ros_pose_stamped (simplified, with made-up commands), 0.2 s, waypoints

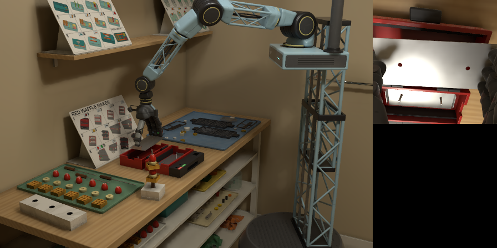R 812 126 112, -1 0 -100, -43 -90 0, 152, tips 0 -90 176, 30 90 178, 0 88 178, -30 88 179. Camera 612 2224 825, 0 -96 -29, -100 0 0
pose: {position: {x: 0.8123, y: 0.1260, z: 0.1116}, orientation: {x: 0.975, y: -0.221, z: -0.002, w: 0.002}}
gripper: {position: 0.1523}
thumb: {thumb_x: 0.0000, thumb_y: -0.0901, thumb_z: 0.1760}
index: {index_x: 0.0303, index_y: 0.0899, index_z: 0.1784}
middle: {middle_x: 0.0000, middle_y: 0.0877, middle_z: 0.1784}
ring: {ring_x: -0.0303, ring_y: 0.0881, ring_z: 0.1786}

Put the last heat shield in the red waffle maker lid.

pose: {position: {x: 0.8227, y: 0.1489, z: 0.0970}, orientation: {x: 0.970, y: -0.242, z: 0.002, w: 0.001}}
thumb: {thumb_x: 0.0000, thumb_y: -0.1116, thumb_z: 0.1645}
index: {index_x: 0.0303, index_y: 0.0897, index_z: 0.1784}
middle: {middle_x: 0.0000, middle_y: 0.1071, middle_z: 0.1694}
ring: {ring_x: -0.0303, ring_y: 0.1046, ring_z: 0.1710}
